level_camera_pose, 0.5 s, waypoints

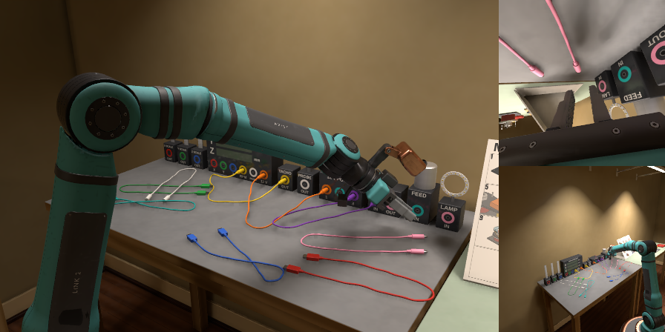R 364 491 1004, 77 64 -6, 8 0 100, 25. Camera 561, -1 34 94, 100 3 0
R591623501577564494508500600025

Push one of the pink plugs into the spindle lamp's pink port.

R596636500576564492511500599020
